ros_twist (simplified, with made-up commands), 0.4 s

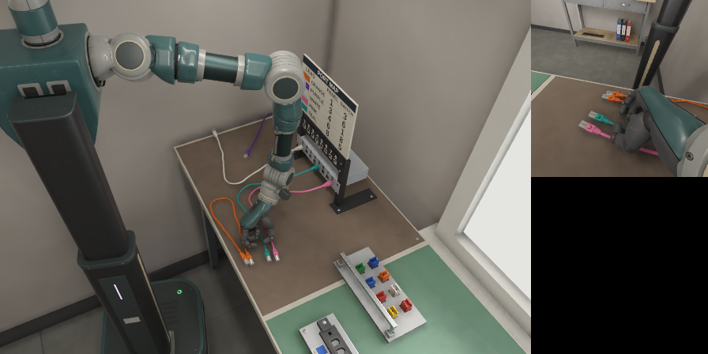R -104 -420 826, -48 -12 -87, -15 99 -6, 8, tips 17 30 108, 18 63 107, 6 44 74, -10 40 66, -21 39 60. Base. Camera -835 -306 1908, 67 -12 -73, -18 -98 0

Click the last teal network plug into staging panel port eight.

twist: {linear: {x: -0.022, y: -0.010, z: 0.004}, angular: {x: -0.06, y: 0.05, z: -0.10}}
gripper: {position: 0.008}
thumb: {thumb_x: 0.000, thumb_y: 0.000, thumb_z: 0.000}
index: {index_x: 0.000, index_y: 0.000, index_z: 0.000}
middle: {middle_x: 0.000, middle_y: 0.000, middle_z: 0.000}
ring: {ring_x: 0.000, ring_y: 0.000, ring_z: 0.000}
little: {little_x: 0.000, little_y: 0.000, little_z: 0.000}
cmd_vel: {linear: {x: 0.000, y: 0.000}, angular: {z: 0.000}}
